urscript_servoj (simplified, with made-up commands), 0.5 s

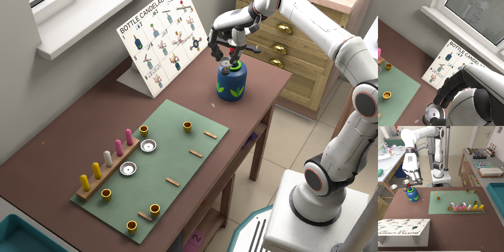R joints 40 -14 102 1 72 -55, 472 -228 1048, -1 3 -100, 98 -17 -2, 29, tips 22 42 176, 33 89 177, 9 94 178, -14 60 80, -31 60 72. Torso joints 321. Camera 188 834 1934, 24 -62 -75, -93 -37 1
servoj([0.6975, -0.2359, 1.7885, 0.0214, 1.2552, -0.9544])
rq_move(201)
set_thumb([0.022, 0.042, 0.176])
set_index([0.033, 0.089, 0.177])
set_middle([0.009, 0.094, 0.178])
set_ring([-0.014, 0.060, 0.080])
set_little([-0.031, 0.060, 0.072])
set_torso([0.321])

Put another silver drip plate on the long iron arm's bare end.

servoj([0.6989, -0.2401, 1.8237, 0.0406, 1.2194, -0.9571])
rq_move(230)
set_thumb([0.022, 0.053, 0.174])
set_index([0.032, 0.086, 0.177])
set_middle([0.009, 0.087, 0.176])
set_ring([-0.015, 0.061, 0.079])
set_little([-0.030, 0.059, 0.072])
